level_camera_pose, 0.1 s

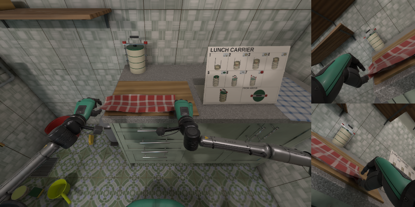R 103 415 395, 0 74 67, 1 -67 74, 7, tips 15 31 125, 15 63 125, 6 43 74, -10 40 66, -21 39 60. L -281 409 398, 3 74 67, 0 67 -74, 7, tips 15 -31 124, 15 -63 126, 7 -44 74, -10 -40 66, -21 -39 59. Base. Head 0 40. Camera 1362, 0 69 72, 100 0 0
R526604349500574567501433574007t500500500i500500500m500500500r500500500l500500500 L430602350503574567500567426007t500500500i500500500m500500500r500500500l500500500 B500500500 E500500

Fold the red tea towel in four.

R526603346500574567501433574009t500497500i500502500 L429601347503574567500567426009t500502500i500499499
